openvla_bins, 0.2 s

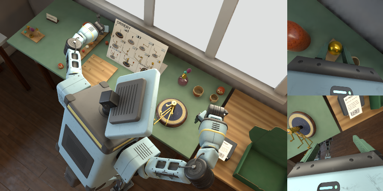R 323 180 1423, -3 48 88, 65 68 -35, 110. L -305 -512 2070, 6 -20 98, 99 10 -4, 41. Base. Camera 1635, 2 -47 -88

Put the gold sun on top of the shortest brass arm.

128 128 128 128 128 128 255 128 125 122 128 128 128 73 128 128 128
